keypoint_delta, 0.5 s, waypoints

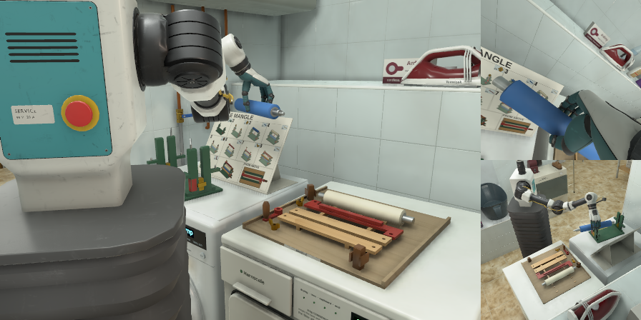R 50 137 1231, 0 100 0, 89 0 46, 41, tips 14 17 125, 21 73 125, 4 73 125, -13 74 122, -28 71 109. Base. Camera 1306, -1 26 97, 100 2 0

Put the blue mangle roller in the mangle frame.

R486497506515500505489499492t500536488i500480495m501491498r501495499l499498500 B546608565
